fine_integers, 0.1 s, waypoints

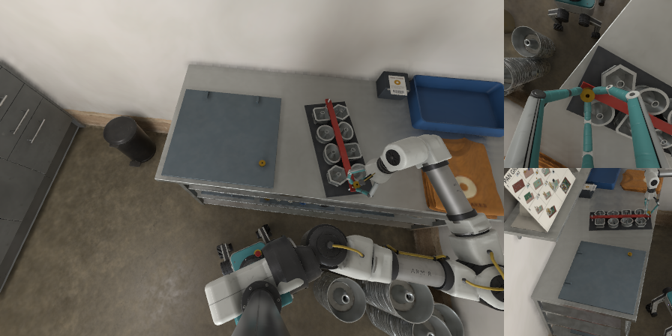R 184 -513 78, 0 0 -100, 94 -33 0, 24, tips 0 -19 199, 15 9 199, -16 9 199. Base. Camera 113 -32 913, 33 -13 -93, -38 -92 -1
18378,-51276,7838,-25593,-18192,17,2372,0,-1893,19850,1539,874,19903,-1597,864,19889,0,0,0

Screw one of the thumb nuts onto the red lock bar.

18374,-51279,7781,-25605,-18194,3,942,0,-964,19541,539,-26,19503,-411,204,19469,9,-11,0
